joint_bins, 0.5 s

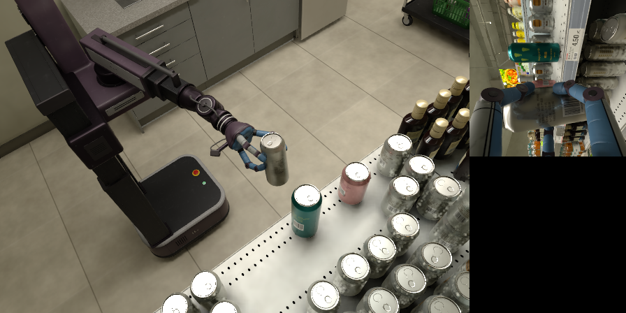R joints 75 31 63 -65 -10 -85, 212 -760 1305, 10 -99 -8, 49 11 -86, 59, tips 0 -32 145, 21 6 142, -50 31 147. Torso joints 844. Camera -87 -1208 2094, 24 53 -81, 81 -57 -13

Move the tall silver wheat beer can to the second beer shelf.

128 128 128 130 128 126 80 128 128 128 128 128 128 128 128 128 88
